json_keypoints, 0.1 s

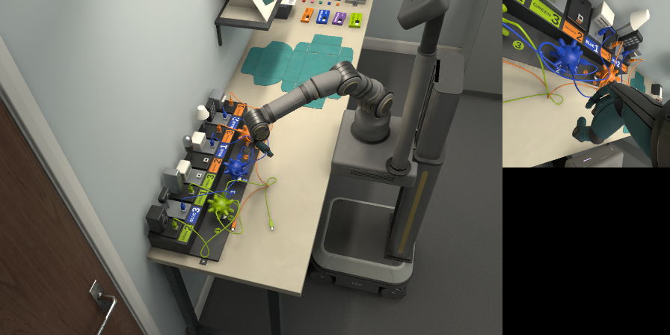R 385 283 176, -51 4 -86, 66 -63 -42, 11, tips 14 23 90, 14 56 91, 5 36 62. Base. Camera 37 1383 1491, 23 -60 -77, -96 -28 -7
{"arm": {"points": [446.1, 279.0, 279.4, 374.7, 293.2, 182.8, 395.0, 273.6, 169.8], "thumb": [14.1, 22.6, 90.3], "index": [14.4, 56.1, 91.1], "middle": [5.2, 36.3, 62.3]}, "base": [0.0, 0.0, 0.000]}

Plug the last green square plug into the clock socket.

{"arm": {"points": [406.6, 285.4, 256.5, 369.1, 303.7, 142.9, 386.0, 277.4, 137.5], "thumb": [13.9, 21.8, 90.4], "index": [14.0, 56.6, 91.2], "middle": [5.2, 36.3, 62.5]}, "base": [-0.1, -0.1, 0.000]}
